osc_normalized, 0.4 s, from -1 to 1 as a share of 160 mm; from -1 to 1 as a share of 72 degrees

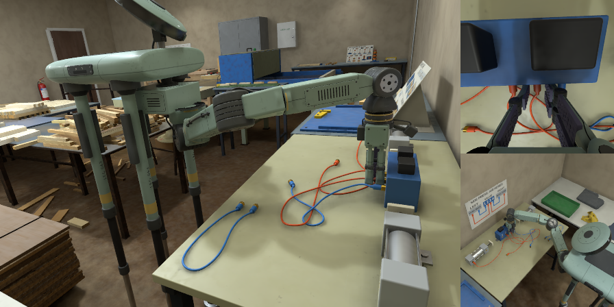R 833 -34 905, 2 0 -100, -5 -100 0, 28. Base. Camera 838 -840 1255, -45 83 -33, 89 45 -9

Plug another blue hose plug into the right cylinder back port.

[-0.059, 0.001, 0.105, 0.000, 0.001, 0.027, 0.54, -0.002, 0.000, 0.000]
